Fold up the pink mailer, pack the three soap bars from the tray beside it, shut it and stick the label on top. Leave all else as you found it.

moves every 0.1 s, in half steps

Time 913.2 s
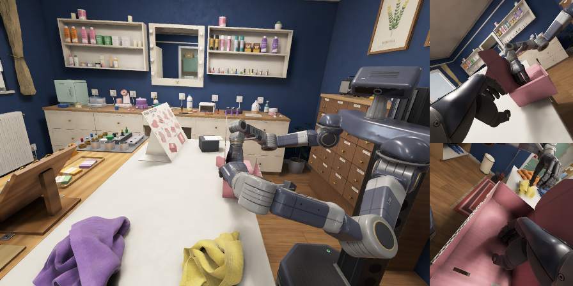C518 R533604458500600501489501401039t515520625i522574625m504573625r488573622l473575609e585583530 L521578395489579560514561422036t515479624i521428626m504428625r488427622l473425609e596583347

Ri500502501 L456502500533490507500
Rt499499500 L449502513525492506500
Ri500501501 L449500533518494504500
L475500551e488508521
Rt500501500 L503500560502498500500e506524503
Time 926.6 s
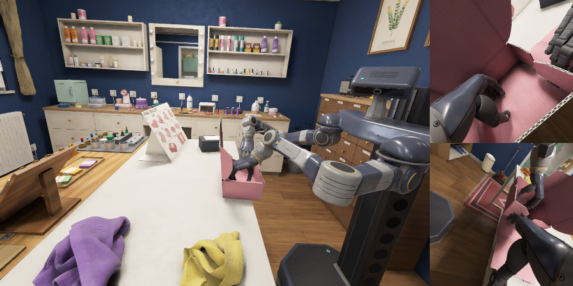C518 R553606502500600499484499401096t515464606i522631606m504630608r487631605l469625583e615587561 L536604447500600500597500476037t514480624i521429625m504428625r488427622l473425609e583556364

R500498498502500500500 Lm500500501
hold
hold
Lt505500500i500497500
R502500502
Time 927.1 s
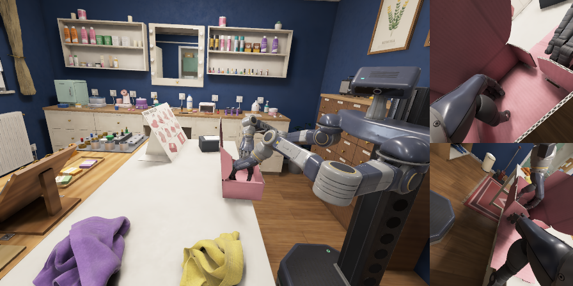C518 R553606502500600500484500401096t515464606i521630607m504630608r487631605l469625583e614586561 L536604447500600500597500476036t514480625i521429625m504428625r488427622l473425609e583556364

R515500527492510503500 Lm501499500
R533498557484522503500 Li500497501
R546498562480528506500 Lt505499500
R550500546480530506500e595548511
R555504529482530506500e597550501 Lt504499500i500497501
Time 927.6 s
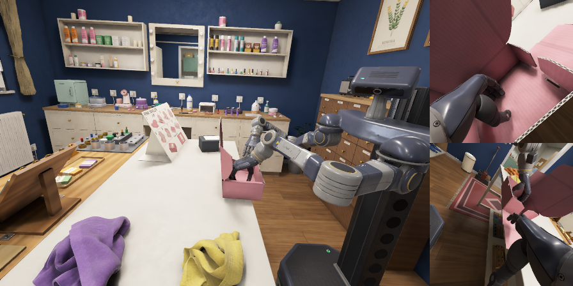C518 R563606513494599486463484408096t515464606i521630607m504630608r487631605l469625583e633596565 L536604447500600500597500476037t516479624i521428625m505427625r488427622l473425609e583556364

R558506519483530508500e597558485 Lt503499500m499500500
R561518510481528510500e601572465
R562532502479524510500e605584438 Li500496500
R558552499479522512500e600592408 Lt502498500
R548568498481520512500e587596374 Li500496501
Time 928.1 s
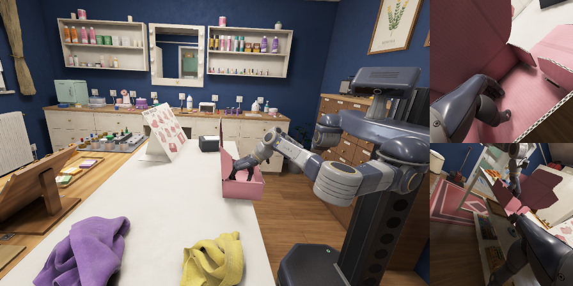C518 R579615515478593470445463425096t515464606i521630607m504630608r487631605l469625583e662617552 L536604447500600500597500476037t516479624i521428625m504427625r488427622l473425609e583556364

R526574498485518511500e536598346
R504572496491512509500e481586339
R489568495494508505500e455560360 Lt501499500
R464544499496504500500e461522445
R438510504e467496531
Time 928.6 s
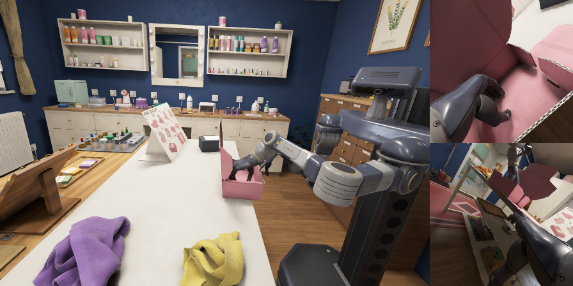C518 R575630514470589465441454433096t515464606i521630607m504630608r487631605l469625583e660636517 L536604447500600501597500476036t516479624i521428625m504427625r488427622l473425609e583556364

R448470505e470484565 Lt500498501
R472436503e474478567
R488418499500498500500e477472572
R492416497500496500500r500500499e473464581 Lt500499500
R487418491504490498500e467446595
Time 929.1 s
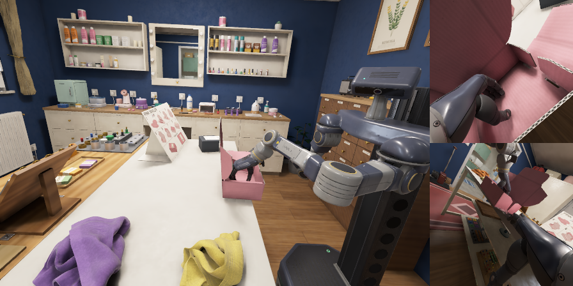C518 R569612514472590466443456431096t515464606i521630607m505629609r488631604l469625583e653629537 L536604447500600501597500476036t516478625i521428626m504427625r488427622l473425609e583556364

R479420486509482493500e447428601 Lt499499499
R470426481513476491500m499502499e424414591
R464434475515474491500e410410573 Li501496500
R459442474517474490500m500502499e406408553 Lt499499500
R460450476519474490500m500502499
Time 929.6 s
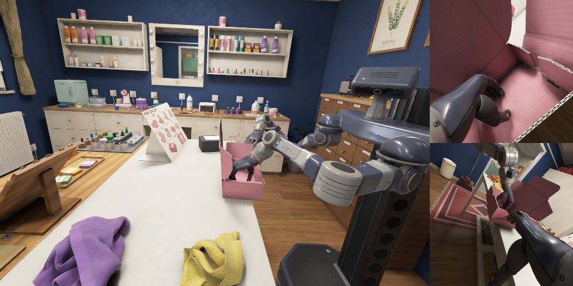C518 R560594509488596475458472414096t515464606i521629608m504631608r488631604l469625583e632606559 L536604447500600500597500477037t516479624i521428625m504427625r488427622l473425609e583556364

R474470484514484495500 Li501496501
R491490493i500501499 Lt498499500
R500500500500500500500
R500500500
hold
Lm501501501
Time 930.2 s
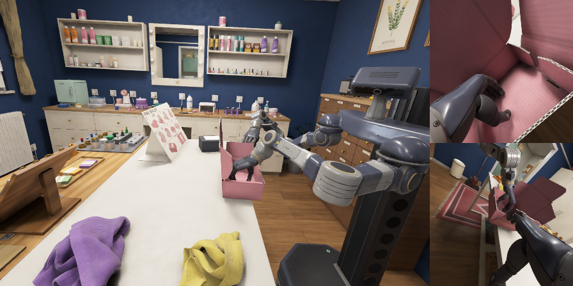C518 R558592508490597478461476411096t515464606i521630607m504631608r488631604l469625583e624599561 L536604447500600500597500477036t516479624i521428625m504428625r488427622l473425609e583556364

Ri500501499m501500500
hold
R502500498 Lt497498500
hold
R500500498
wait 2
R482480484508490497500t500506506i500493507m499492507r500493507l502494508 Lt496498500
R465462467514480495500t500512510i500488510m499488510r500488510l503490511
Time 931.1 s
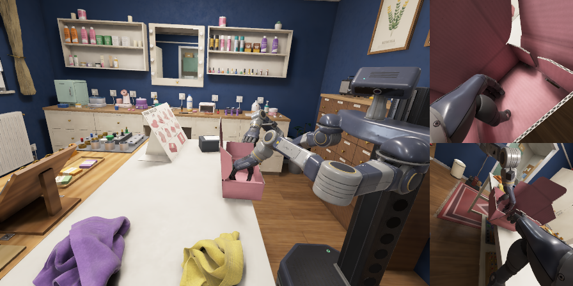C518 R558592508491597478462476411096t515464606i521630607m505631608r488631604l469625583e622596561 L536604447500600500597500477036t516479625i521427625m504428625r488427622l473425609e583556364

R458456462518474494500i500488510m500488510r500489509l502490510
R461462465520474494500t500509506i500486509m500488508r500488509l501490509 Lm500499500
R466464463520474496500t500505503i500486508m500488507r500488508l500489509
R470466459518476498500t500504502i500486507m500488505r500488507l500490508 Li500497501m499499500
R476476452514484499500t500504502i500488504m500489503r500487503l500491506e451448466
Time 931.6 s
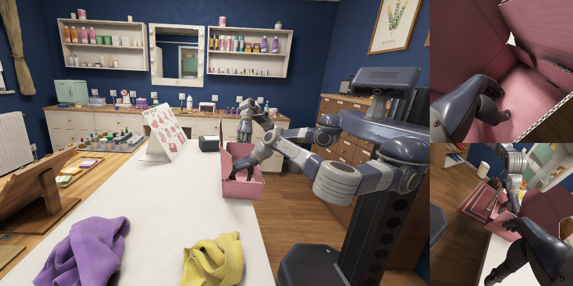C518 R547580498499600495486495401096t515479618i521607623m504607624r488610620l472607601e601576554 L536604447500600500597500477036t515478625i521427626m504428625r488427622l473425609e583556364

R481488449510490499500t500505503i500489502m500490501r500487501l500489506e463464469
R487502449t500508504i500489500m500487500r500488500l500490505e471484473 Lt497499499i501498500
R489514449502498500500t500507504i500488500m500488500r500487500l500491504
R494526454t500511503i500488500m500488500r500487500l501491503 Lm501500500
R495532462t500511502i500487500m499488500r500488500l500490502
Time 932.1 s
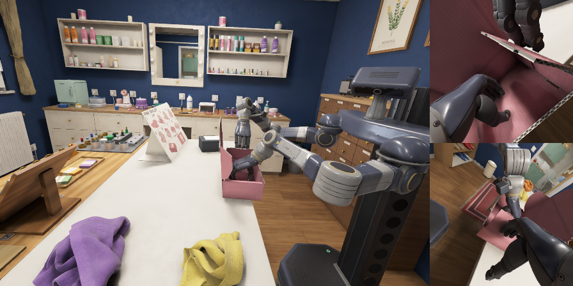C518 R543581485500600500491500400083t515489623i521588625m505586625r488589621l472592608e594573547 L536604447500600501597500477036t515479624i521427625m504428625r488427622l473425609e583556364

R497532464t500510501i500488500m499488500r500488500l500486501
R499532462t500513500i500488500m500488500r500488500l500488500
R499538462t500513500i500496500m500496500r500488500l500489500
R497544466t500513500i501498501m500496501r500495500l500496500 Lt498499500i500499501
R498548474t500513500r500496500l500496500e499520492
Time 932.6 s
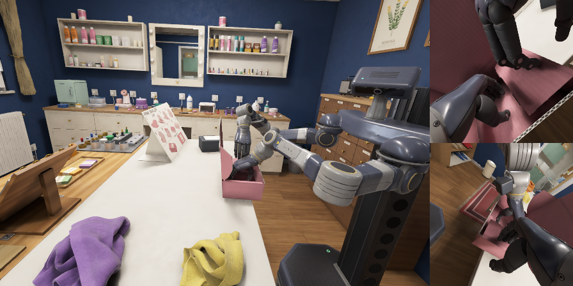C518 R542588475500600499491499400044t515509624i521564623m504571625r488571621l473574609e591577543 L536604447500600501597500477036t514478624i521427625m504427625r488427622l473425609e583556364

R499552484t500513500e504522498
R500544496t500508500i500501500m500500501r500498500l500497500e508522503
R501536506i500497499m500498499r500494500l500494500 Lt498499500m499500500
R501526516m500498499
R502518520t500504499i500494499m500495499r500493500l500493500 Lt499499500
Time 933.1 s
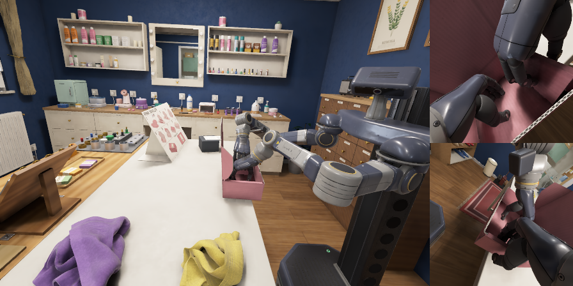C518 R542598474500600500491500400033t515520624i521568625m504569625r488567622l473568609e593582544 L536604447500600501597501477036t514479624i521428626m504428625r488427622l473425609e583556364

R501510514i500495500m500496500r500499500
Rt500505499i499495500m500496500r500498500 Lt499499501
Rt500505499i499494499m500495499r500498499l500498500
Rt500500501i500504500m500503500r500504500l500508500
R501506506t500501501i500501500m500501500r500500499l500496500 Lt499500500i499500500
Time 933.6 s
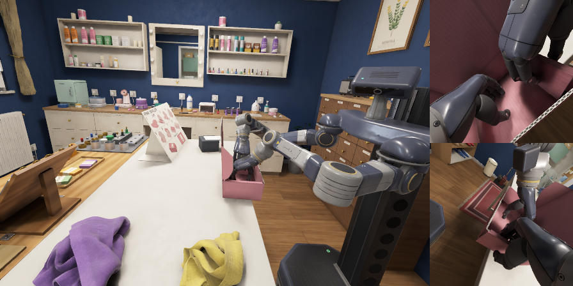C518 R542599475500600499491499400026t515526623i521566625m504567625r488567622l473565610e594583544 L536604447500600501597500476035t515478625i521427626m503428625r488427622l473425609e583556364

R501508506t500502501i500501500l500494500 Lt499501500
Rt500504500i500501500m501500500r500499500l500494500
R500502504t500504500r500501500l500500499 Lt500501500
R501500506t499504500r500501500
R500496504t499504500
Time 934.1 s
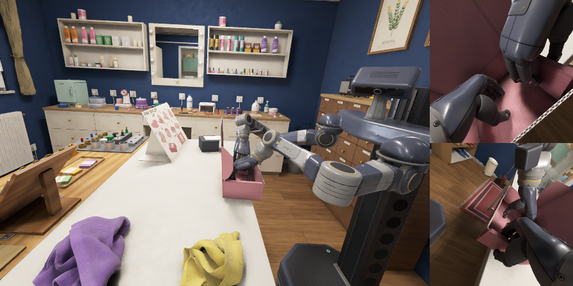C518 R542599475500600500491500400025t515530624i521570625m505570625r488569621l472565609e594583544 L536604447500600501597500476036t514478625i521427626m503428625r488427622l473425609e583556364

R500492504m499499500 Lt501501500
Rt500503500i500501500m499499500r500500501
R500496502t500503500r500500501
Rt500503500r500499500 Li500500499
Rt500503500r500500499
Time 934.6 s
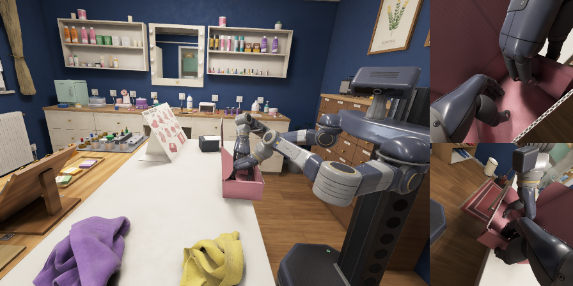C518 R543598476500600500491500400021t515535624i521571625m504571626r487570622l472565609e594582544 L536604447500600501597500476036t514479624i521427625m503428625r488427622l473425609e583556364

Rt500503500 Lt502501500m501500500
Rt500499500r500499500l501502500
R500496502t501512496i500493499m501495499r500498500 Li500500501
R500494500t503525489i500486497m501491497r500497499l500501500
R500494500t505533482i499481494m501488495r500494498l500499500 Lm500500501
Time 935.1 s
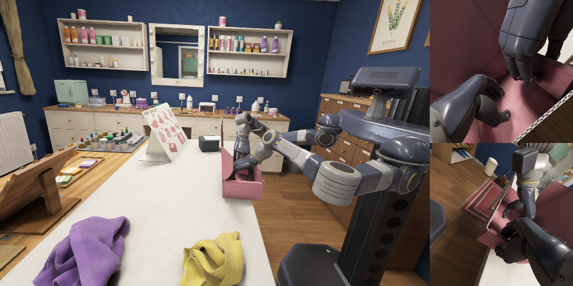C518 R542598476500600500491500400017t515538624i521569625m504570626r487570622l473567609e594582544 L536604447500600500597500476036t515479624i521428625m504428625r488427622l473425609e583556364

R500492500t504531483l500498500 Lt501500501
Rt504531484m500488496
R502488496m500491498r501496499l500498500 Lm500499501
Rt504525487 Li501498501
Rt504526486i500487496m500493498r500498500l500498500
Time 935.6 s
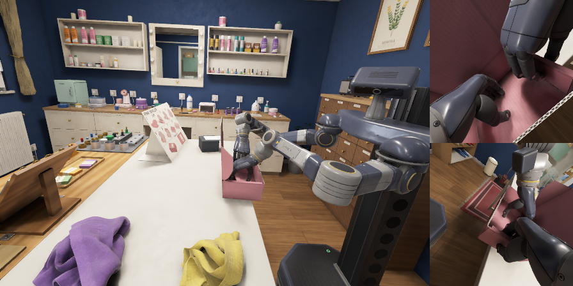C518 R542598477501600500491501400004t516544621i520563623m504564624r488565620l473565609e594582545 L536604447500600500597500476036t515479625i521429625m504428625r488427622l473425609e583556364

Lm500498501
Ri500486496m500492498l500498499
Rt504527485m500492497r500497500l500498499 Lt502500500m499498500
R499492494t503525487i500488496m500493497r500498500
R499498494t502520491i500491497m500495498l501500500 Li500497500
R501506492t502517493i500493498m500496499
R501512494t501514494i500495498m500498499
R499520494t501513495i500497499m500499500l499500500 Lt502500500
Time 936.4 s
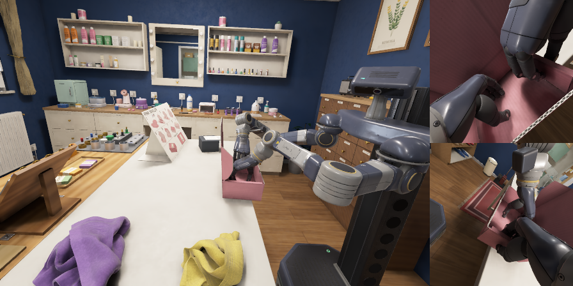C518 R542598476500600500491500400005t515543622i521562624m504563624r487564621l474564609e594583544 L536604447500600500597500477036t515478624i521428625m503427625r488427622l473425609e583556364

R499524494t501511496 Li501497501
R499526494t501510497i500498500
R501522494i500499500m500499500 Lm501500501
R501520494t501510496
R502516496 Lm501500501
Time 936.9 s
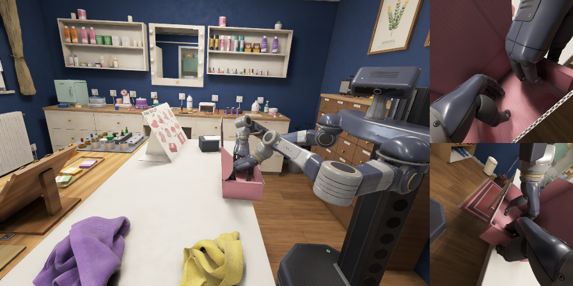C518 R542602476500600500490500400006t515542623i521562624m504563625r487563621l472564609e595585544 L536604447500600500597500477036t515479624i521428625m504427625r488427622l473425609e583556364

R501512494 Lt502500501
Rt501509497
R501508494 Li500497500m500501500
Rt502509497i500499500m500501500
Li499497500
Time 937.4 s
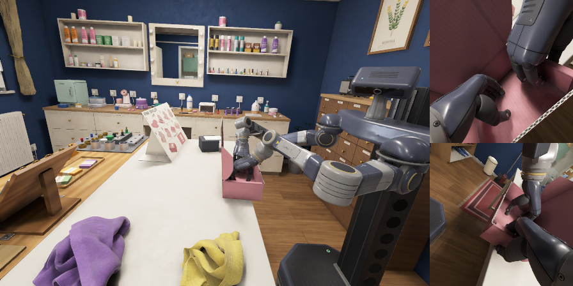C518 R542603476500600500491500400006t515541623i521562624m504563625r487563621l472564609e595586544 L536604447500600500597500477036t515478625i522427625m504427625r488427622l473425609e583556364

Lt501501500
Rm500498499
R500500498500500500500
Li500498501
hold
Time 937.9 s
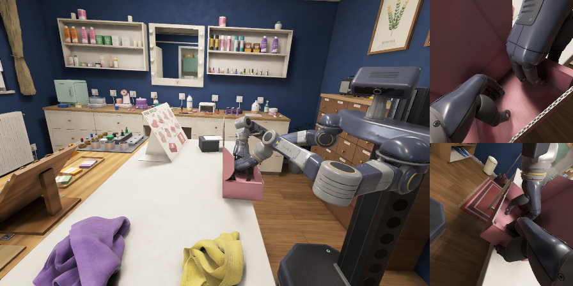C518 R542603476500600500490500400006t515542623i521563625m504563624r487564621l472564609e595586544 L536604447500600500597500476036t515479624i521427625m504428625r488427622l473425609e583556364

Lt502501500
R500500500
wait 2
Rt501507497
Rt501507498
Rt500503499i500499500m500499500r500499500
Rt500499500i500501500m500501500r500501500 Lt503500500
Rt500498500i500502500m500502500r500502500l500502500
Rt500497500i500503500m500503500r500503500l500504500 Lt503500501m500499500
Rt500496500i500504500m500504500r500504500l500505500
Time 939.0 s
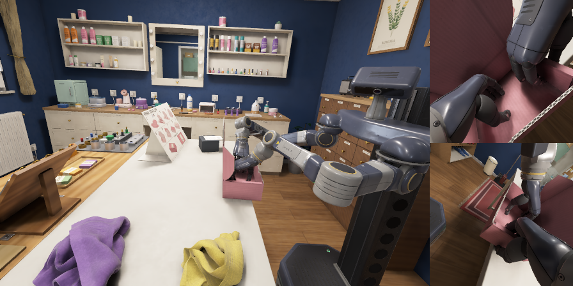C518 R542603476500600500491500400011t515539623i521565625m504566625r487566621l472567609e595586544 L536604447500600501597501476036t515479624i521427626m504428625r488427622l473425609e583556364

Rt500485501i500510500m500510500r500510500l500509500
Rt500483501i500510500l500509500
Rt500485501i500505501m500505501r500505500 Li501499500
hold
R502498498t500496500
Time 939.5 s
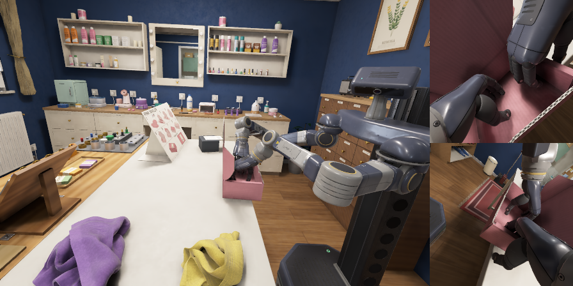C518 R542603476500600500490500400038t515521624i521574626m504575626r487575621l473577609e595586544 L536604447500600500597500476036t516478625i521427625m504427625r488427622l473425609e583556364

R502470496 Li500499500
R501430492500498500500 Lt501501500m500501500
R498404496
R495398507e477434490
R491408535483502493500e495454507
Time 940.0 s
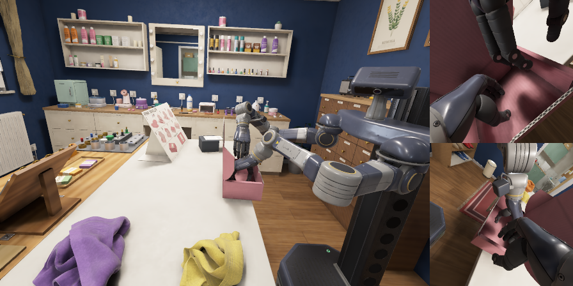C518 R541582477500600499491499400039t515520624i521574626m504574626r487575621l473577609e590575542 L536604447500600500597500476037t516479624i521427625m504428625r488427622l473425609e583556364

R490422565461504486500
R487438581446506479500
R487450580439506475500
R482454564439508469500 Lt501500500i499500500
R476454546441510465500 Li499500500
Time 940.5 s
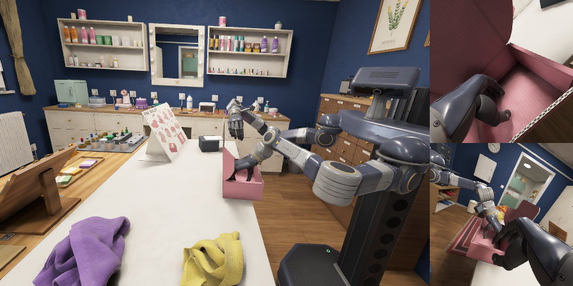C518 R538565494520583448479452415039t515520624i521574626m504574626r487575621l473577609e593577546 L536604447500600500597500476036t515479624i521427625m504428625r488427622l473425609e583556364

R462450520446514461500e488500483 Lt500500501i500500501
R445448497454518454500 Li500500501
R434446478461522449500
R427448467465524447500 Lt501500500
R428456454469524449500 Lm500499500
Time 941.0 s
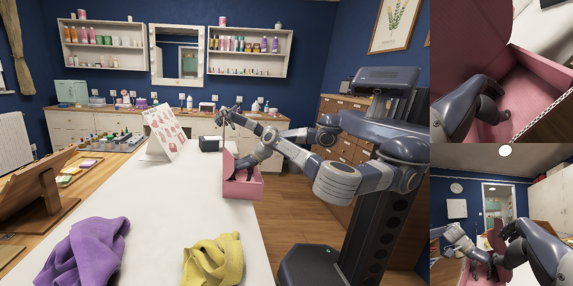C518 R522550489535542416440441445039t515520624i521574626m504574626r487575621l473577609e588575538 L536604447500600500597500476036t515479625i521428626m504428625r488427622l473425609e583556364

R433462444474522454500
R452480440483516471500
R479500444493508489500
R493514448
R498520452e499518490 Lt501500500
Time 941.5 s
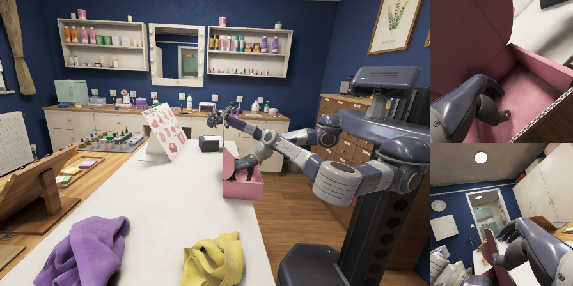C518 R513547475533527410426448457039t515520624i521574626m504574626r487575621l473577609e585579531 L536604447500600501597500476036t515479625i521428626m504427625r488427622l473425609e583556364

R498524452
R498526454
R505514467502500522500
R513502487505500550500 Li501499500
R518494496506498564500
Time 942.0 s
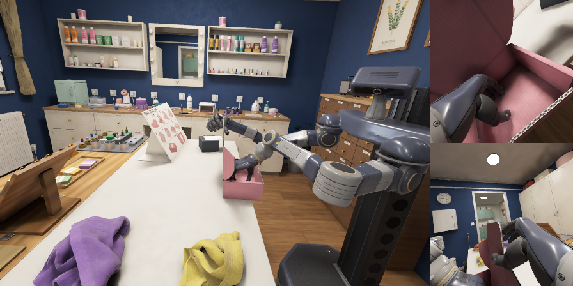C518 R514551467526536411440433456039t515520624i521574626m504574626r487575621l473577609e585583528 L536604447500600501597500477037t515479624i521428625m504427625r488427622l473425609e583556364

R520492500504498568500 Lt501500500
R520494500504500570500e502504500
R520494498502500568500e502504502
R520496500502498568500i500500499e500504498
R520496500502498570500t495502500e500504496
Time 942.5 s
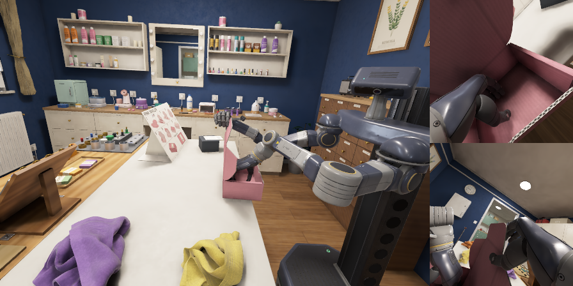C518 R518551466498548412491412453042t522518624i519574625m504574626r487575621l473577609e585585528 L536604447500600501597500477037t516479624i521427625m504427625r488427622l473425609e583556364

R520496498502498570500t492502500i502500500e500504496 Lt499500500m500501500
R518498500502496570500t490502500i502500500 Lt499500500
R518500502503496572500t490503499 Li500501500
R518502500503496572500t492507499i502497500m500498500
R518506500505496572500t492510498i502496499m500497499 Lt497501500
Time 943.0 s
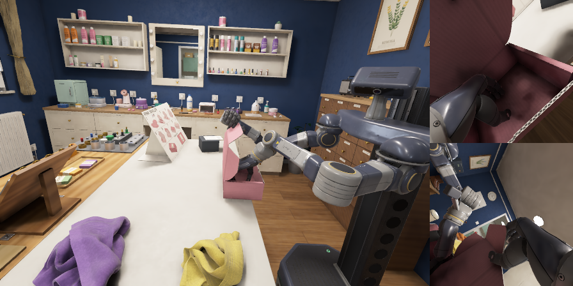C518 R522551466469539413545425451036t524522624i519574625m504573626r487575621l473577609e586589527 L536604447500600501597500477036t517478624i521426625m504428625r488427622l473425609e583556364

R516514499505496572500t491506499i502496500m500498499e502506500 Li500502500
R514520499505496572500t491501500i502498500e504508502 Lt497501500
R512524499507498572500t492496501i502500500m500501500e506512499
R510528499507498572500t493495501e506514497 Lt496501501m499499501
R508530499506498570500t495494501i501501500e506516497 Li500503501
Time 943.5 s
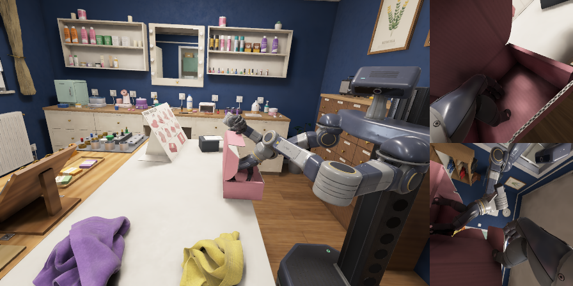C518 R524555466451514414581471449030t518527623i520572625m504573625r487575621l473577609e588593527 L536604447500600501597500477035t516478624i521427625m504428625r488427622l473425609e583556364

R504524500504498548500m500501500
R502514500504498520500t498494500 Lt496502500i500503500
R498502498503498486500i501501500 Lm500499500
R494494501500500456500 Lt496502499m501499500
R492488501498500440500 Lt496502500
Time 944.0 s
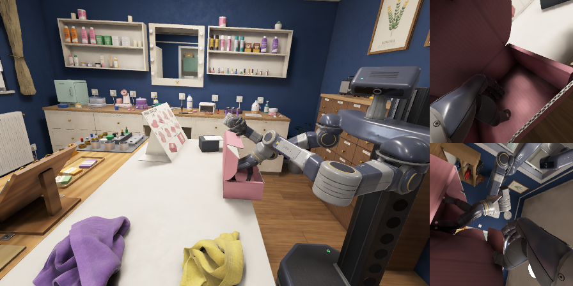C518 R525556466451514414581472449035t516524623i520574625m504574625r487575621l473577609e588594527 L536604447500600501597500477036t515478624i521428626m503428625r488427622l473425609e583556364

R490484501498500436500t499497501 Lt496502500
R490482503498500436500t499499501i501497500m500497500r500497501l500496500e491476507
R490482505498500434500r500491501l500491500 Li501502499
R489478515498500434500
R490476525496500436500t500497500i499500500m500503500r500503500l500504500 Lt498502500
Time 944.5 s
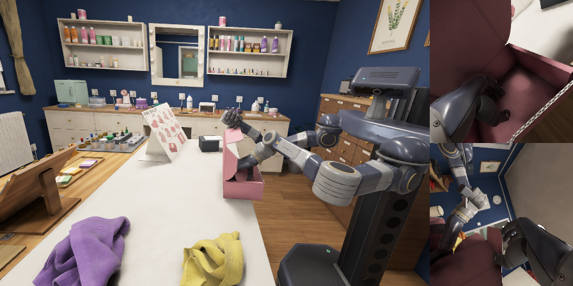C518 R523551468467538413551430450035t515522624i521573625m504571625r487568622l473569609e586589528 L536604447500600501597500477035t514478624i521429625m504427625r488427622l473425609e583556364

R491474537496500438500t500497500i500501500 Li500500501
R490476545496500438500 Li499499501
R491482551496500438500e502472524 Lt498503501i499498501
R489488555498500438500e504470526
R488492561498500438500e502468522 Li500497500
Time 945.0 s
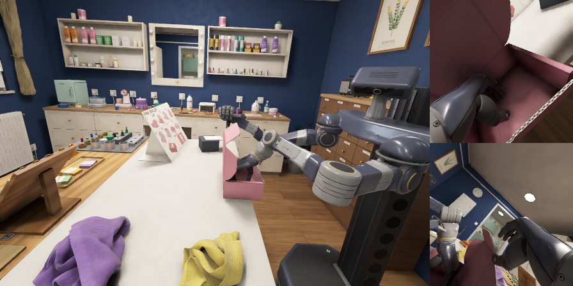C518 R521546481493547412503412453040t515519624i521574625m504574625r487574622l473577609e586581533 L536604447500600501597500476034t514478624i521430625m504427625r488427622l473425609e583556364

R486494566497500440500e502464522 Li500497500
R490496547498500458500e501472514 Lt499504500i500496500
R496498518500500482500 Lt499504501
Lt500504501
hold
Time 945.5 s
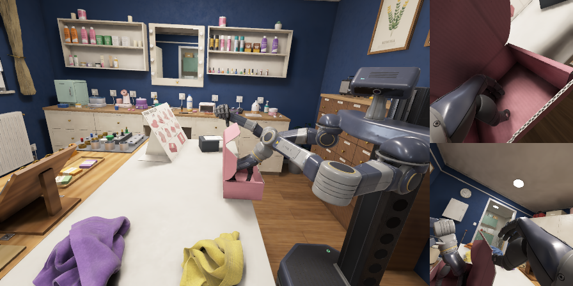C518 R519546491508545411475414454040t515519624i521574625m504574625r487574622l473577609e587576536 L536604447500600500597500476036t514478624i521427625m504427625r488427622l473425609e583556364

Li500498501
Lt500505501m499500501
R496502502497502494500t500494500i500506500m500506500r500506500l500505500 Lm499501501
R481510510489504471500t500491500i500509500m500509500r500509500l500509500
R467518515483508449500 Li500498500
R461524512483512441500 Lt501505500
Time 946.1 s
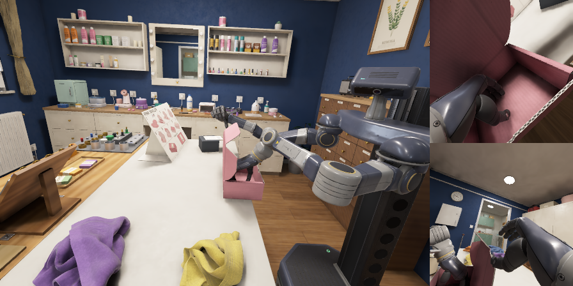C518 R516547492512539409462417459053t515513624i521581625m504581625r487581622l473584609e587578535 L536604447500600500597500476035t514478625i521427626m504428626r488427622l473425609e583556364

R461530508486514439500
R462534503491518441500 Lt501505500i500499500
R464540499493522442500e526540518 Lm500499500
R467548495495526442500
R473554488495528442500 Lt502505501
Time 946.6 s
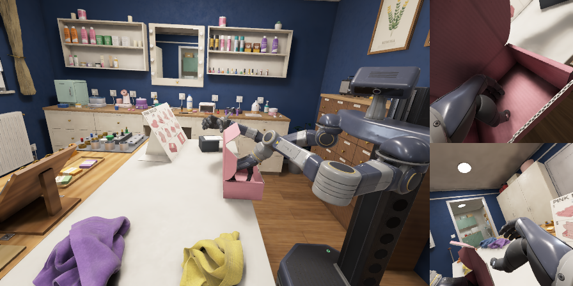C518 R505556494513521403418448478058t515510624i521583625m504583625r487583622l473586609e592587539 L536604447500600500597500476036t514479624i521427625m504428625r488427622l473425609e583556364

R486560475495528442500
R501556470493524450500 Li500500501
R522530478496514474500e538534523 Lm500499501
R535508491499506492500
R542500496
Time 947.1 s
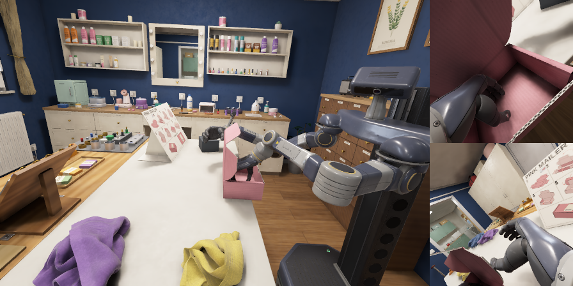C518 R506567489500514401401483498057t515511624i521583625m504583625r487583622l473586609e602599545 L536604447500600501597500476037t515479624i521427626m504428625r488427622l473425609e583556364

R541500492
R541500488
R537500489t501499500
R521498492 Lt502503500
R508498495500498500500t502496500
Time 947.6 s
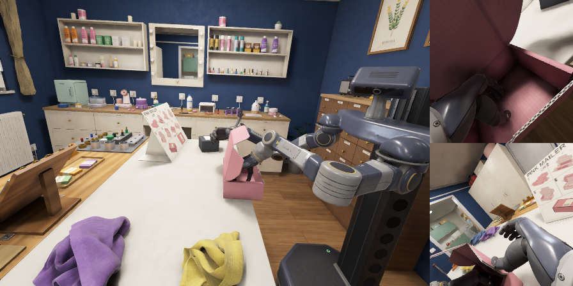C518 R515568487500514401401483498055t514514624i521583625m504583625r487583622l473586609e609604547 L536604447500600501597500476037t515480624i521428626m504428625r488427622l473425609e583556364

Rt502495500 Li500499500
Rt502494500 Lt501502501m501498500
hold
R506498495t502494500 Lt501501501i499499500
R515498489t502494500 Lm500499500
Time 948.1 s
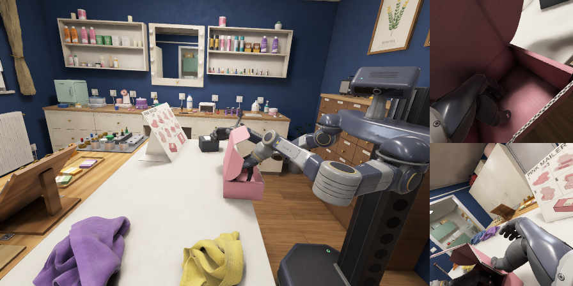C518 R515568487500514401401483497056t514512624i521583625m504583625r487583622l473586609e609604547 L536604447500600501597500476038t516480625i521427625m505427625r488427622l473425609e583556364

R522498482t503494500 Lt501501500
R526498478t503494501 Lt501501500
R522498472t503493501
R515500468 Lt501500500m499500500
R509500465e498500500
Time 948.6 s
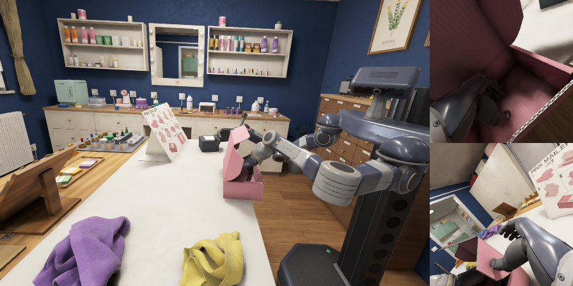C518 R520567482500514401401483497059t515509625i521583625m504583625r487583622l473586609e611607547 L536604447500600501597500476038t515480624i521427625m504427625r488427622l473425609e583556364

R502500462
R498500460t501498500 Li500501500
R492500459
R488500459t500501499 Lt501499501
R486500459t499502499 Lm500501501
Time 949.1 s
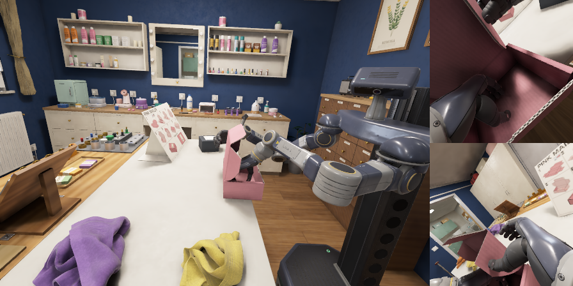C518 R519567472501514401401483497062t517506625i521583625m504583625r487583622l473586609e608606545 L536604447500600501597500476038t515480624i521427625m504427625r488427622l473425609e583556364

R489500465t498503499
R492500479t498503500 Lt501499500
R497500492
Rt499503500
Rt499503500
